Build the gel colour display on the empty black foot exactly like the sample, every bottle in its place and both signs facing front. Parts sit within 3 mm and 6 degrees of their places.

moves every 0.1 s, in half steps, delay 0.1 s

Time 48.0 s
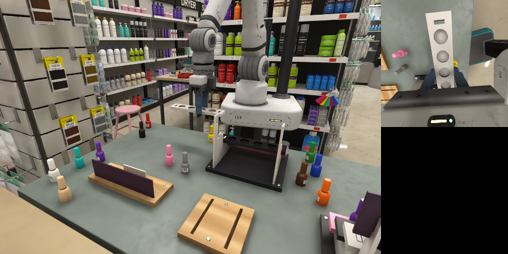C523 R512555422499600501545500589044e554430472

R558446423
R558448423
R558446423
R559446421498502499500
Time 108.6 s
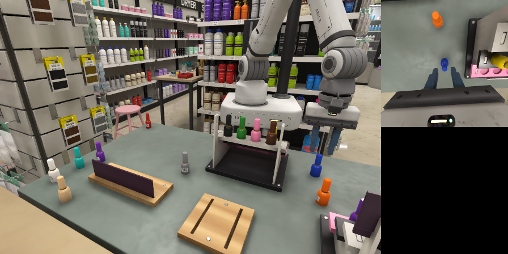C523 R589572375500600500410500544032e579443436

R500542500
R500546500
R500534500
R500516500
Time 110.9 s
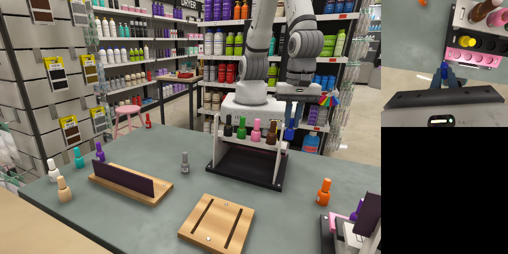C523 R572559398501600500402501519014e571431461

R407450468502472501500
R407472452500474500500
R413498454499478502500
R441526467499484502500
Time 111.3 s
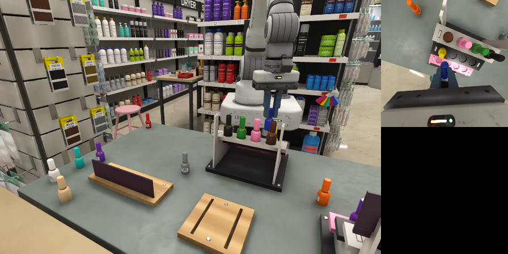C523 R553553391501600500400501501014e565432460

R471542484
R491540494499496502500
R498526499
R500510500
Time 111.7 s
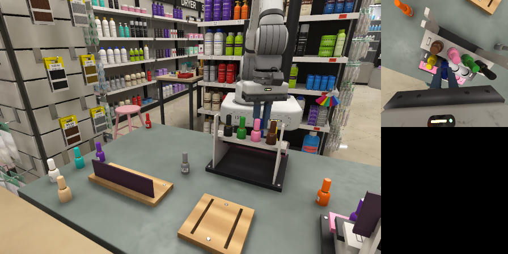C523 R550560389500600500400500496014e563435453

hold
R500500500
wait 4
R500500500
R500504500
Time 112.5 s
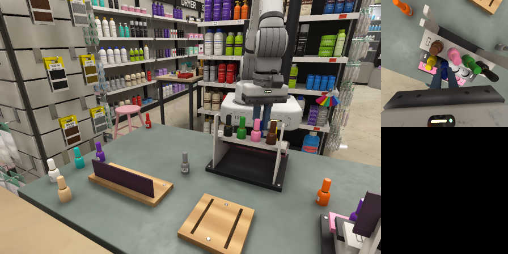C523 R550560389500600500400500496014e562435453

R500506500
R500506500
R500506500
R500508500
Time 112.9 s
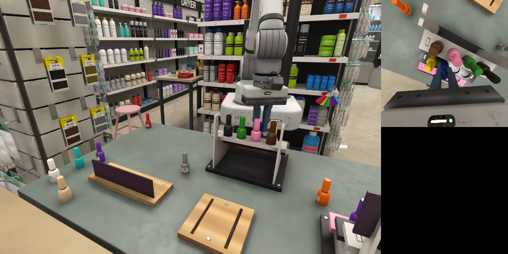C523 R550562389500600500400500496014e562435452

R500508500
R500508500
hold
hold
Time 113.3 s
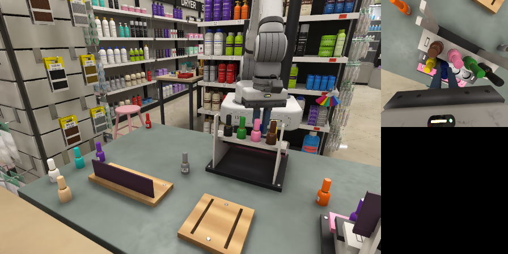C523 R550563389500600500400500496014e562436450

R500502500500500500510
hold
hold
hold
R502496501
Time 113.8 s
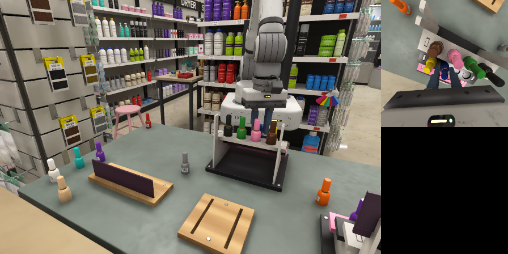C523 R550564389500600500400500496024e562436450

R502476501
R501452498500500500508
R505426491500494500500
R514414479500486500500
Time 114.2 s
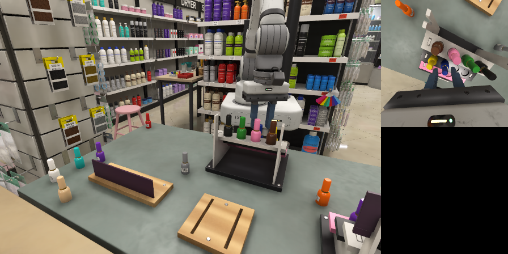C523 R550555388500600500400500495032e563433456

R531422456500480500500
R545446435500476500500
R553478419500472500500
R557502414501472498500
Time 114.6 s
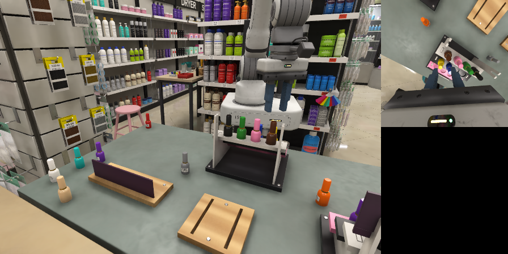C523 R558543376500600500402500478032e566434454

R557522414501472498500
R556534416500474500500
R553544419500474500500
R549554426498474499500
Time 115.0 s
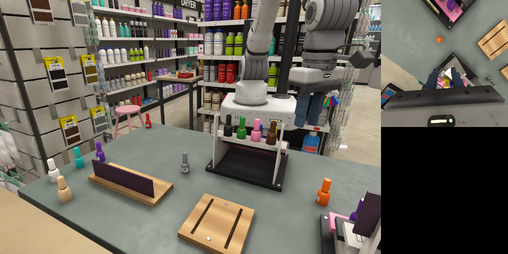C523 R570549358500600501408500460032e570442438

R540570436498474499500
R533580449498476499500
R522580466498482499500
R511572484498490499500
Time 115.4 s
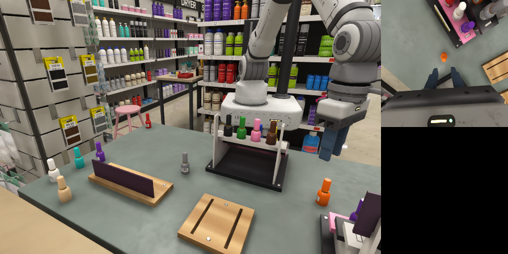C523 R577565347500600501416500445032e573452424

R504550495
R500530500
R500512500
R499504502500500500500
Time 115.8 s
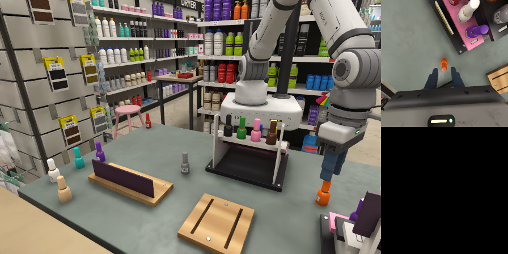C523 R577572347500600500417500444032e574456420

hold
hold
R500498500
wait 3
R500520500500500500492
R500540500
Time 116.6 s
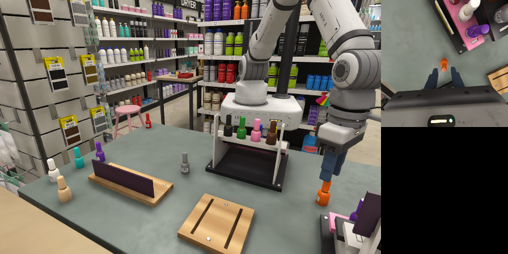C523 R577573347500600500417500444030e574457420

R500546500
R500534500
R500518500
hold
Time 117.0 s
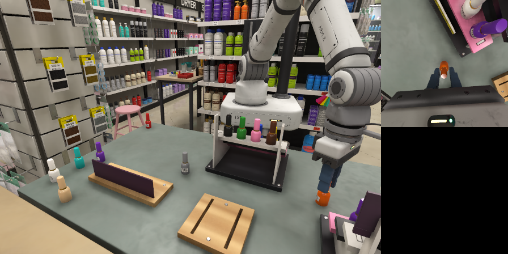C523 R577581347500600500417500444024e574460416

hold
R499498502500500500476
hold
hold
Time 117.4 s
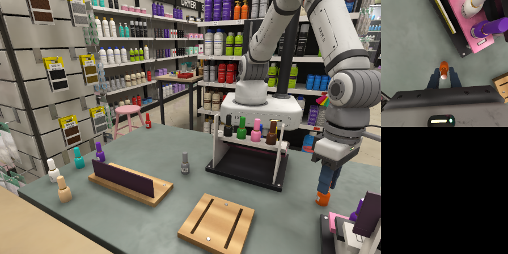C523 R577581347500600500417500444015e574460416

hold
hold
hold
R500476500
R499448502500502500500
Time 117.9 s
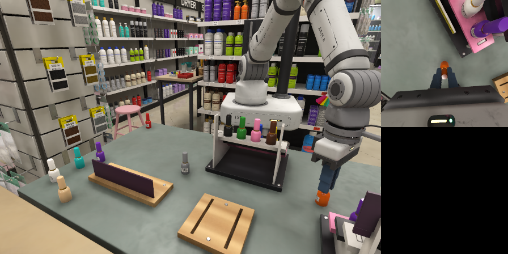C523 R577580347500600500417500444014e574459417

R498418508500514500500
R496402515500530500500
R492400531500546500500
R485406548500558500500
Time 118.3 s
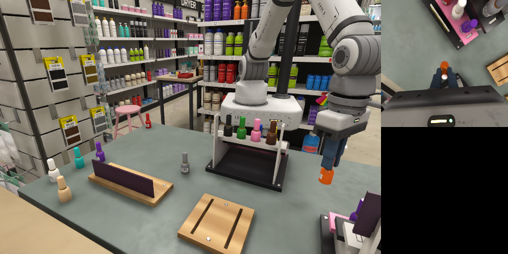C523 R576561350500600500408500461014e573450427

R479424569500564500500
R473442584502566501500
R464458594502566501500
R456464594502564501500
